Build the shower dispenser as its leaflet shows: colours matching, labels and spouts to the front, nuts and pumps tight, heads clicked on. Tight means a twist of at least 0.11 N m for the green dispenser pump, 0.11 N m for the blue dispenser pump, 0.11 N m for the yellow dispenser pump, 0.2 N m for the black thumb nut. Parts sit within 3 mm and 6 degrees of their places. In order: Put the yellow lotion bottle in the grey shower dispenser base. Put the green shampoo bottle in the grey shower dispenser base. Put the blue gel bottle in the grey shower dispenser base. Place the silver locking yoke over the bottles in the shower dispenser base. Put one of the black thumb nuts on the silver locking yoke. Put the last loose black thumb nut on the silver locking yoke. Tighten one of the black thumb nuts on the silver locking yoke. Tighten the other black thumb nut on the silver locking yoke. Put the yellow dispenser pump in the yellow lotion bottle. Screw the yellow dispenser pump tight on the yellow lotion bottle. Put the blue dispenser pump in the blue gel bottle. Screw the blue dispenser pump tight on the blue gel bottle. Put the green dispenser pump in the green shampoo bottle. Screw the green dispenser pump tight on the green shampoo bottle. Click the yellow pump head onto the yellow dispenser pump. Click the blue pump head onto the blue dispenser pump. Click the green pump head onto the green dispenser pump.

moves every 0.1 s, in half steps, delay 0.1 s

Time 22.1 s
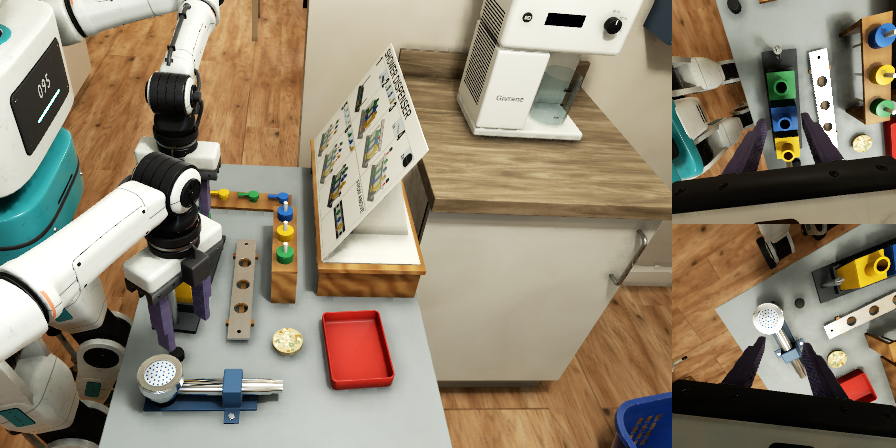C540 R463665382500600499561501579060e433595318 L449665440501600500600499501056e445582516

R529538612503562499500e581498586 L473506601499452502500
R529538612503566499500 L468520612502436501500
R530542610501564498500 L467528614502424501500e443506604
R529544607501558498500 L468534612502414501500e436512601
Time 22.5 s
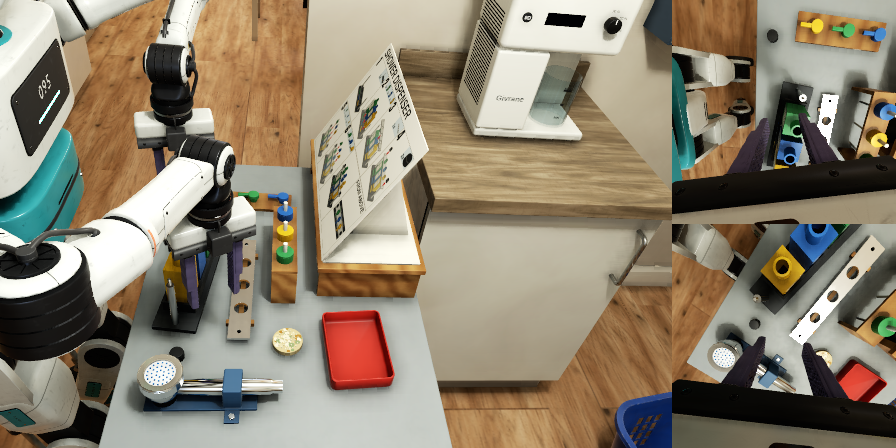C540 R470675410499600499593501536060e450595339 L442667466501600500588500548045e434582539

R528550605503548499500 L468544608502414501500e430522594
R528556599503536497500 L468554602501422503500e425534586
R521556574502524496500 L474564587501438503500
R512550544501516498500 L480570569502454501500
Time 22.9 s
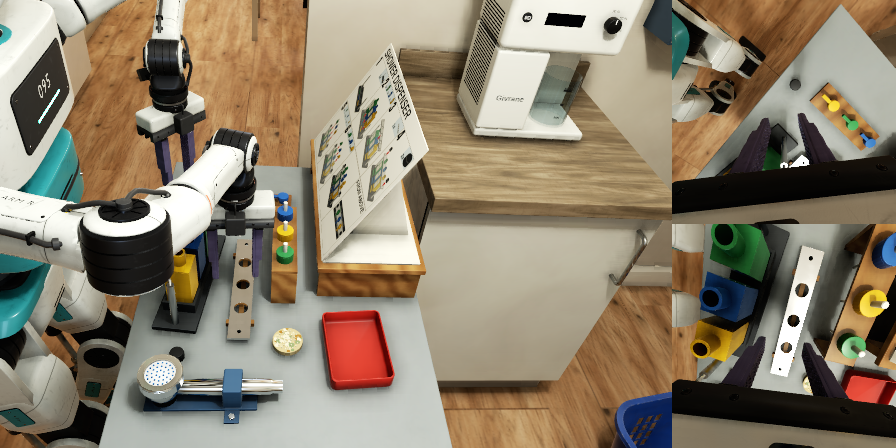C540 R474686429499600500599501510060e458602360 L436677486500600499550501587045e418590558

R507530518 L487568542503470499500
L494558519502482501500
L499534508502492501500
hold
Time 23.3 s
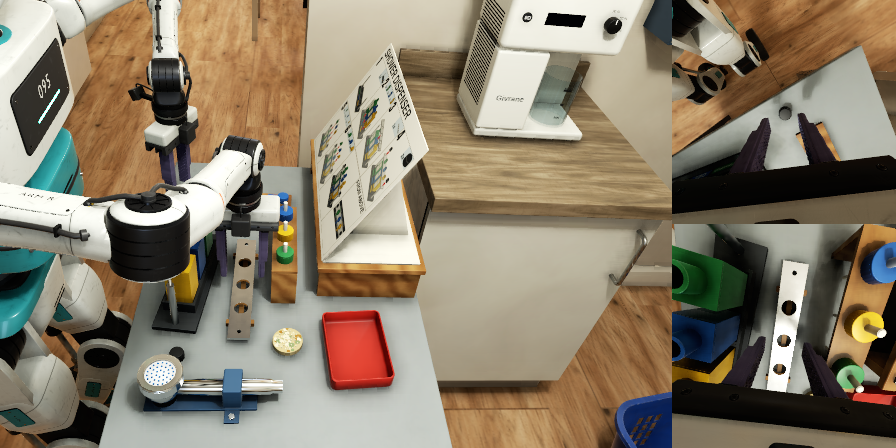C540 R475691433500600500600500505060e459604363 L433691494499600500531500595045e415597562

hold
hold
hold
R500522500
R501542498
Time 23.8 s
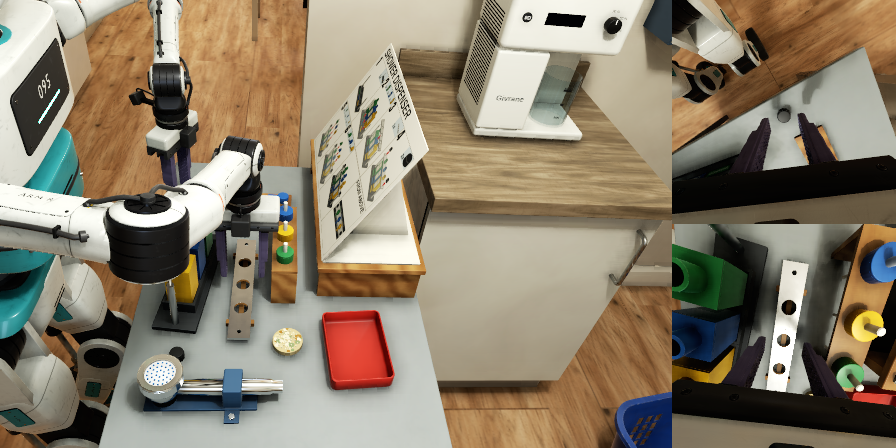C540 R475693433500600500600500505060e459605363 L433691494500600500531500595045e415597562

R500542500
R500530500
R500518500
R500510500503500499470
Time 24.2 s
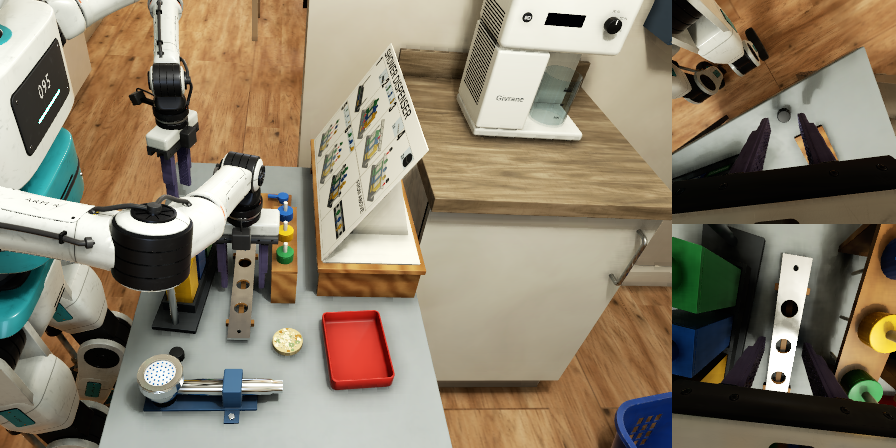C540 R476699433500600500600500505060e459609364 L433691494500600500531500595045e415597562

hold
R500500500500500500500
R500500500
hold
